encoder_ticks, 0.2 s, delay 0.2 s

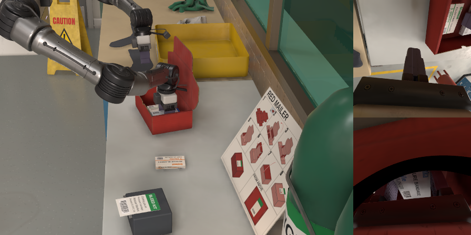R joints 63 28 -90 85 67 -76 46, 527 -124 833, -1 0 -100, 25 -97 0, 57. L joints 65 44 -83 115 72 -70 72, 457 126 949, 7 -30 -95, 3 -95 30, 0. Torso joints 396. Camera 414 -1868 1827, 8 86 -50, 100 -8 1
2766,2365,1023,3018,2812,1184,2571,57,2791,2549,1104,3353,2866,1247,2865,0,396

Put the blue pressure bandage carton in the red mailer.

2752,2358,1020,2999,2799,1200,2566,72,2791,2549,1104,3353,2866,1247,2865,0,396
